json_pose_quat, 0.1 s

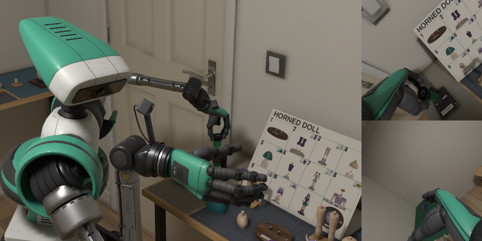R 453 -440 542, 97 24 -3, 24 -97 -5, 96, tips 15 -12 123, 21 106 124, 4 106 125, -13 107 122, -28 104 102. L 483 446 169, 0 0 -100, -84 -54 0, 30, tips 16 -22 124, 24 -67 126, 6 -67 125, -10 -40 60, -21 -39 54. Base. Camera 320 -1278 1003, 2 91 -41, 100 -2 0
{"right": {"position": [0.453, -0.440, 0.542], "rotation": [0.101, -0.714, -0.070, -0.689], "gripper": 0.096, "thumb": [0.015, -0.012, 0.123], "index": [0.021, 0.106, 0.124], "middle": [0.004, 0.106, 0.125], "ring": [-0.013, 0.107, 0.122], "little": [-0.028, 0.104, 0.102]}, "left": {"position": [0.483, 0.446, 0.169], "rotation": [0.001, -0.878, 0.478, 0.002], "gripper": 0.030, "thumb": [0.016, -0.022, 0.124], "index": [0.024, -0.067, 0.126], "middle": [0.006, -0.067, 0.125], "ring": [-0.010, -0.040, 0.060], "little": [-0.021, -0.039, 0.054]}, "base": [0.000, 0.000, 0.000]}

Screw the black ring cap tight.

{"right": {"position": [0.453, -0.441, 0.543]}, "left": {"position": [0.482, 0.447, 0.169], "rotation": [0.002, -0.749, 0.663, 0.000], "gripper": 0.015, "thumb": [0.016, -0.039, 0.120], "index": [0.023, -0.057, 0.124], "middle": [0.006, -0.060, 0.123], "ring": [-0.010, -0.041, 0.058], "little": [-0.021, -0.040, 0.053]}}
